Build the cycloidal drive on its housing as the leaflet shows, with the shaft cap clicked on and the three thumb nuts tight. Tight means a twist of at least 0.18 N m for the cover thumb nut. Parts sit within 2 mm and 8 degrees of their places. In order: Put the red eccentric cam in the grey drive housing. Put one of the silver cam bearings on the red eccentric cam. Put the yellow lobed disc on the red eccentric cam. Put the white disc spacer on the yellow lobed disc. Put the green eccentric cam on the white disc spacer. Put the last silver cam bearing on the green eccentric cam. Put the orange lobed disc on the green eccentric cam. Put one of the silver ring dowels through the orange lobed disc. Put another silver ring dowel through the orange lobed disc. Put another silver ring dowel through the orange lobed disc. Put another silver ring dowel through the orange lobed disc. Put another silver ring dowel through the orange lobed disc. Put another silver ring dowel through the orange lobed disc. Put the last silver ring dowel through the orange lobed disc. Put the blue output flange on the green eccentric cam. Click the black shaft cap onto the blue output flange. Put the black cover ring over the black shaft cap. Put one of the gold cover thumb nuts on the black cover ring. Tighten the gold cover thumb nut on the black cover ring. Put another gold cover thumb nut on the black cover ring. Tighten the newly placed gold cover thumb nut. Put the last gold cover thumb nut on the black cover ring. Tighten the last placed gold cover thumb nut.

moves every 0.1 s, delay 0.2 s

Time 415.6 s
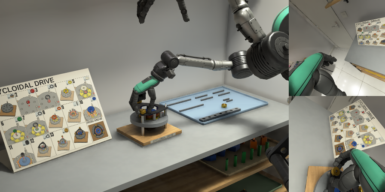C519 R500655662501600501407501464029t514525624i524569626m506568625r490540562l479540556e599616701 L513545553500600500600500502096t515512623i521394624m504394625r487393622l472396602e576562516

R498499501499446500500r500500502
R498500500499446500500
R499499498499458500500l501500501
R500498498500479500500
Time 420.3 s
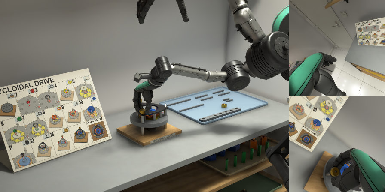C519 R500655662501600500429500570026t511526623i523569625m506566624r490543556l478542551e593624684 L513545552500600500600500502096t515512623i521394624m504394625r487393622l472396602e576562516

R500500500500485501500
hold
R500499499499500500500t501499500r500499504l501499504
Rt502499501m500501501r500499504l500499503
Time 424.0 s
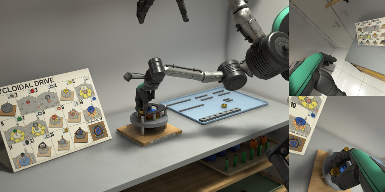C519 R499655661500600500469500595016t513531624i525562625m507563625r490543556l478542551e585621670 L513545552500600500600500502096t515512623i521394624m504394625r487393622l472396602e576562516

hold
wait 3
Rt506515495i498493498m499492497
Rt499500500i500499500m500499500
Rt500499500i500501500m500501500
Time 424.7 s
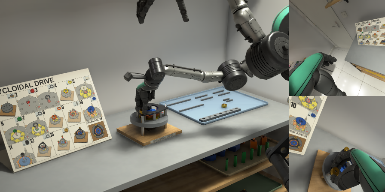C519 R500655661500600500469500595017t515531624i525562625m507564625r490543556l478542551e585621670 L513545552500600500600500502096t515512623i521394624m504394625r487393622l472396602e576562516

Rt501499500i500502500m500502500
R500500500t501499500i500502500m500502500
R500500500t501498500i500502500m500503500
Rt501494500i499505500m500504500r500498503l501498502
Rr500497504l501497503
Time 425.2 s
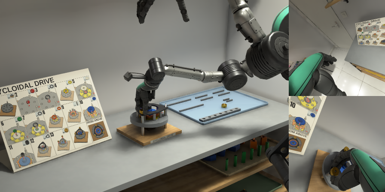C519 R500655662500600500469500595023t515528624i525565625m507566625r490543556l478542551e585621670 L513545552500600500600500502096t515512623i521394624m504394625r487393622l472396602e576562516

Rt500497500i499503500r500498506l500498506
Rm499500500
Rr500500503l500500503
Rr500500502l501500502
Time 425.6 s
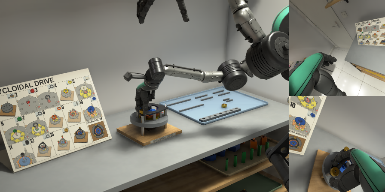C519 R500655662500600500469500595031t515524624i524569625m507570625r490540562l478539556e585621670 L513545552500600500600500502096t515512623i521394624m504394625r487393622l472396602e576562516

Rr500500502l501500502
Rr500500502
Rr500500502
Rl500500501e501502496
Rr500500501e503507488
Re505509481
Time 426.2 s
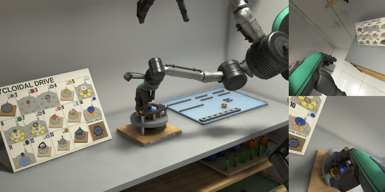C519 R500655661500600500469500595030t515524624i524569625m506569625r490540565l479539559e585622670 L513545552500600500600500502096t515512623i521394624m504394625r487393622l472396602e576562516

Re506510479
Re505507479
R501501501501500500500
R500499501
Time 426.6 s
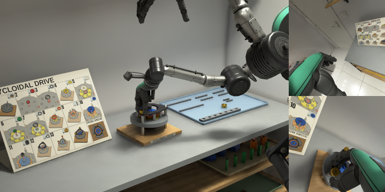C519 R500655661500600500469501595030t515524624i524569625m506569625r490540566l479539560e588625661 L513545552500600500600500502096t515512623i521394624m504394625r487393622l472396602e576562516

hold
hold
R503493502t500499500i499502500m500502500
R506488505
R515488513500497500500i500501500
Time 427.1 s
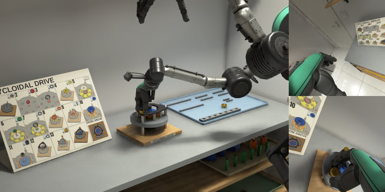C519 R500655662500600500469500595030t515524624i524569625m506569625r490540566l479539560e588626661 L513545552500600500600500502096t515512623i521394624m504394625r487393622l472396602e576562516

R524491521500494500500
R532494528500490500500
R536497533500487499500
R539500536500485499500
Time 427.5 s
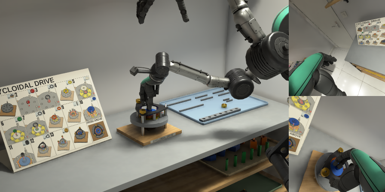C519 R507650668499600500463500593033t515523624i524571625m506571625r490540566l479539560e596631669 L513545552500600500600500502096t515512623i521394624m504394625r487393622l472396602e576562516

R540500536500484500500
R540500535501484500500
R540500535501485499500
R540502536500485499500
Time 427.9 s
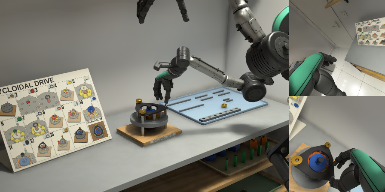C519 R524650683499600500444500583033t515523624i524571625m506571625r490540566l479539560e616638684 L513545552500600500600500502096t515512623i521394624m504394625r487393622l472396602e576562516

R540503536500484499500
R539505535500484500500
R539507535500485500500
R539509535500485499500
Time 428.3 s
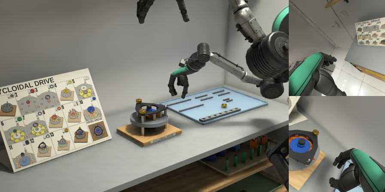C519 R541651699500600500426500567033t515523624i524571625m506571625r490540566l479539560e640637695 L513545552500600500600500502096t515512623i521394624m504394625r487393622l472396602e576562516

R538511535501484499500
R538514535501484500500
R538517535500485500500
R538518534500485500500
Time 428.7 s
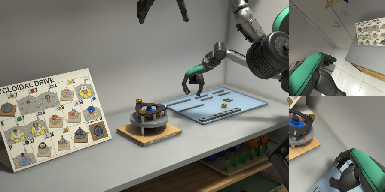C519 R557655714500600500412500548033t515523624i524571625m506571625r490540566l479539560e662631697 L513545552500600500600500502096t515512623i521394624m504394625r487393622l472396602e576562516

R537518534500485500500
R537518535500484500500
R537518534500484500500
R536518534501484500500
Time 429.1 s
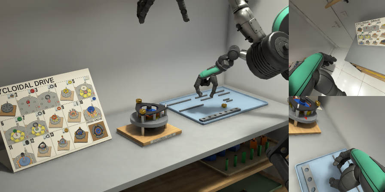C519 R574663728500600500404500527033t515523624i524571625m506571625r490540566l479539560e677624696 L513545552500600500600500502096t515512623i521394624m504394625r487393622l472396602e576562516

R535519532501485499500
R531518528500487499500
R525516523500489500500
R518514517500493500500
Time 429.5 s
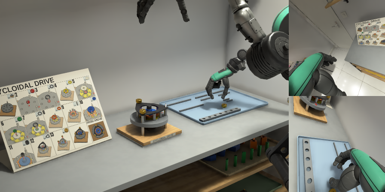C519 R589671742500600500400500505033t515523624i524571625m506571625r490540566l479539560e682619697 L513545552500600500600500502096t515512623i521394624m504394625r487393622l472396602e576562516

R511513510
R505508505
hold
hold
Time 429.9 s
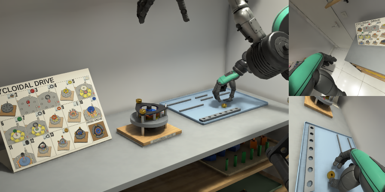C519 R596677749500600500400500496033t515523624i524571625m506571625r490540566l479539560e681619698 L513545553500600500600500502096t515512623i521394624m504394625r487393622l472396602e576562516

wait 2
R500503501501499500500
R501507502
R500508502
R500508500
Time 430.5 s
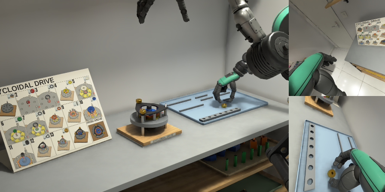C519 R596678749500600501400500496033t515523624i524571625m506571625r490540566l479539560e681619698 L513545552500600500600500502096t515512623i521394624m504394625r487393622l472396602e576562516

R500508500
R500508500
R500505500
hold
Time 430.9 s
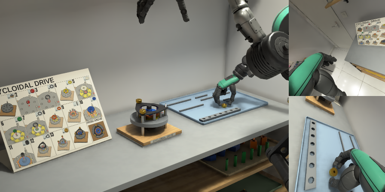C519 R596681749500600501400500496033t515523624i524571625m506571625r490540566l479539560e680620697 L513545552500600500600500502096t515512623i521394624m504394625r487393622l472396602e576562516

hold
hold
Rt500505500i500496500m500495500
R500500500499500500500
Ri500495500m500495500
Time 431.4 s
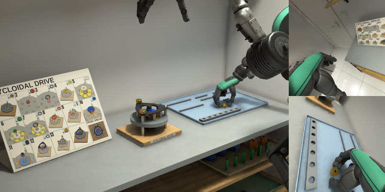C519 R596682749500600501400500496032t515524624i524570625m506570625r490540566l479539560e680620697 L513545552500600500600500502096t515512623i521394624m504394625r487393622l472396602e576562516

R500500500t500504500i500495500m500495500
Rt500503500i500495500m500495500
Rt500504500i500495500m500495500
Rt500502499i499499499m500499499
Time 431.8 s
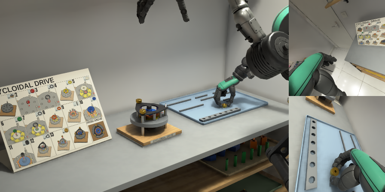C519 R596682749500600500400500496021t515528624i524564626m506564625r490540566l479539560e680620697 L513545552500600500600500502096t515512623i521394624m504394625r487393622l472396602e576562516

Rt501508498i499497499m500498498r500500499l500500498
Rt501513496i499495498m500495497r500500497l501500497
Rt501514496i499494498
Ri499493498m500494498r500500497l501501497
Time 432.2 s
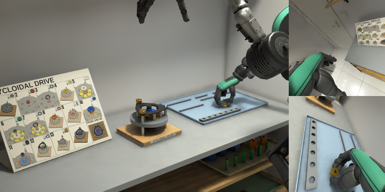C519 R596682749500600500400500496019t515529624i524564625m506563625r490540565l479539558e680620697 L513545552500600500600500502096t515512623i521394624m504394625r487393622l472396602e576562516

Rr500500497
Rl500500498
R500498499r500500497l500500498
R498492498
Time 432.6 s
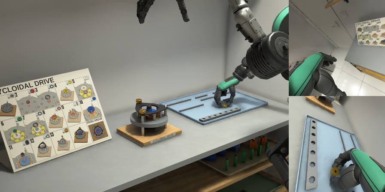C519 R596682749500600500400500496018t516530624i524564625m506563625r490540561l479540555e680620697 L513545552500600500600500502096t515512623i521394624m504394625r487393622l472396602e576562516

R495486495500499500500r500501497l500501498
R487483487500496500500
R479482480500492500500
R472482474500487500500r500501498l500501498
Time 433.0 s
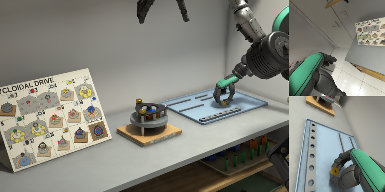C519 R594678747500600500400500493018t516530624i524564625m506563625r490541558l479540553e680619698 L513545553500600500600500502096t515512623i521394624m504394625r487393622l472396602e576562516

R468483469500483500500
R466484468500481500500
R466485467500481500500r499501499
R466485467500481500500
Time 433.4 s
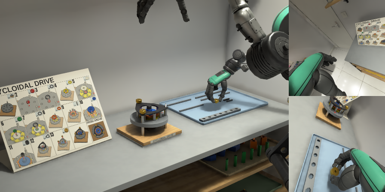C519 R580671735500600500404500471018t516530624i524564625m506563625r490542556l478541551e675618704 L513545552500600500600500502096t515512623i521394624m504394625r487393622l472396602e576562516

R465485467500481500500
R465485467500481500500
R466485467500481500500
R466485467499481500500
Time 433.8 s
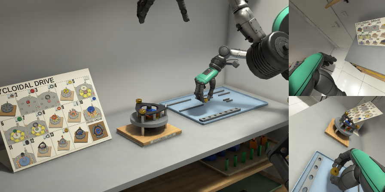C519 R565664721501600501417501445018t516530624i524564625m506563625r490542556l478541551e663616713 L513545552500600500600500502096t515512623i521394624m504394625r487393622l472396602e576562516

R465485467499481501500
R465485467499481501500
R466485467500481500500
R466485468500482500500
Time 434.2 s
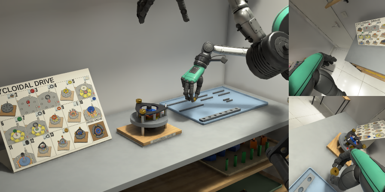C519 R550658706500600500436500423018t516530624i524564625m506563625r490542556l478541551e646611720 L513545552500600500600500502096t515512623i521394624m504394625r487393622l472396602e576562516

R465485468499482501500
R466486468499482501500
R466487469499482501500
R469488471500483501500
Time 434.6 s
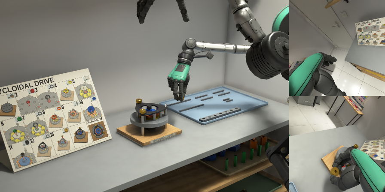C519 R536653693501600500459501409018t516530624i524564625m506563625r490542556l478541551e625609720 L513545553500600500600500502096t515512623i521394624m504394625r487393622l472396602e576562516

R473491474500485501500
R479496480500491501500
R486501487500496501500
R494502493
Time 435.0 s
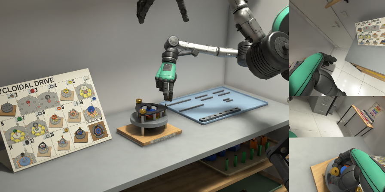C519 R524649682500600500479500402018t516530624i524564625m506563625r490542556l478541551e607611711 L513545552500600500600500502096t515512623i521394624m504394625r487393622l472396602e576562516

R498500498
hold
hold
hold
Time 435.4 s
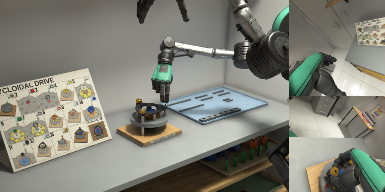C519 R522650680500600500480500402018t516530624i524564625m506563625r490542556l478541551e605612710 L513545552500600500600500502096t515512623i521394624m504394625r487393622l472396602e576562516

R501501500
R502503501
R502504501
R500503500t499512496r500501500
R499502499
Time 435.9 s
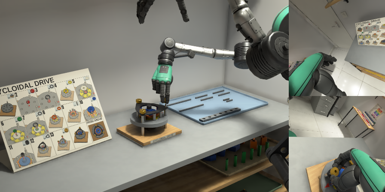C519 R523651680500600500480500402018t516530624i524564625m506563625r490542556l478541551e606612710 L513545552500600500600500502096t515512623i521394624m504394625r487393622l472396602e576562516

R499502499
R499502499
R500503500
R501504500
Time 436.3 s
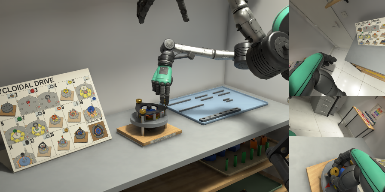C519 R522652680500600500480500402018t514530623i524563625m506563625r490543556l478541551e606612710 L513545552500600500600500502096t515512623i521394624m504394625r487393622l472396602e576562516

R500504500
R500503500t501512497
R500503500
R500502500
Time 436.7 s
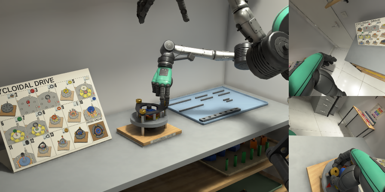C519 R522654680500600500480500402018t514530623i524563625m506563625r490543556l478541551e606613709 L513545552500600500600500502096t515512623i521394624m504394625r487393622l472396602e576562516

R500501500
R500500500
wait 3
Rt502513496
hold
R500500500500502500500t502515496i499493498m499493498
R500499500500506500500t502516496
R500499500500517500500
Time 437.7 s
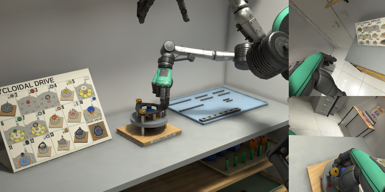C519 R522654680500600500480500402018t515530624i524563625m506563625r490543556l478541551e606613709 L513545552500600500600500502096t515512623i521394624m504394625r487393622l472396602e576562516

R500500500500535500500
R500500500500549500500
R501499499499553500500
R501499499499553501500
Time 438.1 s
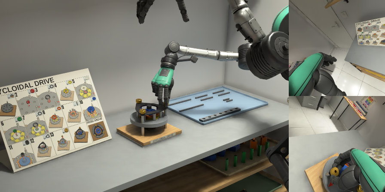C519 R522654680500600501446501416018t515530624i524563625m505562625r490543556l478541551e617614714 L513545552500600500600500502096t515512623i521394624m504394625r487393622l472396602e576562516

R500500498499552501500e517509499
R500500498499553500500
R500500499499554500500
R499500499500556500500
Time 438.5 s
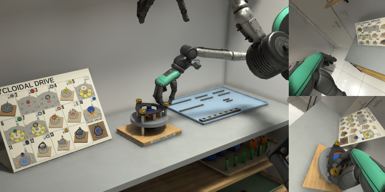C519 R523654680500600500402500478018t514530624i524563625m505563625r490543556l478541551e625617715 L513545553500600500600500502096t515512623i521394624m504394625r487393622l472396602e576562516

R499500499500556500500
R499500500500556500500
R499500500500556499500
R499500500500552499500
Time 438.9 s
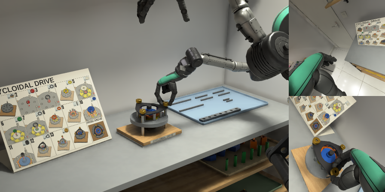C519 R523654680499600499417500556018t514530624i524563625m505563625r490543556l478541551e617628701 L513544552500600500600500502096t515512623i521394624m504394625r487393622l472396602e576562516

R499499499501532499500
hold
hold
R500500500500500499500
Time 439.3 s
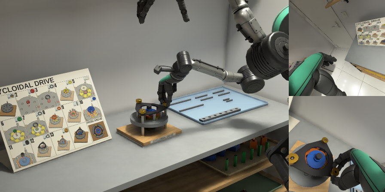C519 R523654680499600500462500592018t514530624i524562625m505563625r490543556l478541551e608631689 L513545552500600500600500502096t515512623i521394624m504394625r487393622l472396602e576562516

Rt503512497i499495499m500495498
R500500500500497499500t501503499i500499499m500499499
R501500500500489499500t500499500i500501500m500501500
R501500500500471500500t499498500i500501500m500501500
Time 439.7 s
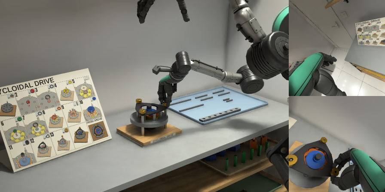C519 R523654680500600500462500592018t514530624i524563625m505563625r490543556l478541551e608631690 L513545552500600500600500502096t515512623i521394624m504394625r487393622l472396602e576562516

R501500500501454500500t499498500i500502500m500502500
R501500500501446500500t499498500i500502500m500503500e533481543
R501499500500444500500t500496500i500504500m500504500
R501499500500444500500t500497500i500503500m500504500r500499502l500499501
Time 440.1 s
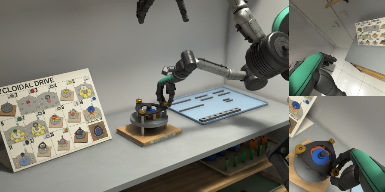C519 R523654680500600501423500563023t514527624i524565625m505565625r490543556l478541551e618627703 L513545552500600500600500502096t515512623i521394624m504394625r487393622l472396602e576562516

R501499500500445500500t501498500r500498503l500499503
R500499500500446500500t501500500i499501500m501501500r500498507
R499499501499447500500r500500505l501499505
R499500502499447500500r500499503e485490503
